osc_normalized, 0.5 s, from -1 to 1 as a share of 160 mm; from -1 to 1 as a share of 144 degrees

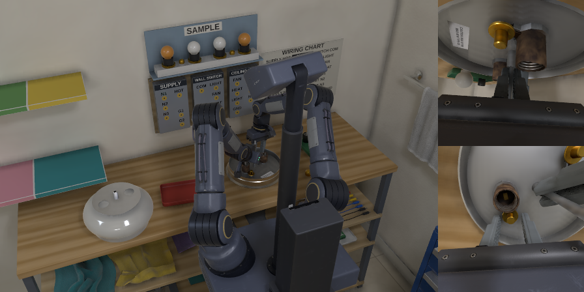R 570 -184 909, -2 8 -100, -21 97 9, 34. L 516 -145 923, 47 -56 -68, 77 64 0, 7. Base. Camera -819 460 2042, 77 -26 -58, -34 -94 -3

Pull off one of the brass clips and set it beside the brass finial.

[0.003, -0.038, 0.012, 0.120, 0.055, 0.142, 0.39, 0.000, -0.002, 0.000, 0.000, 0.000, 0.000, 0.99, 0.000, 0.000, 0.000]
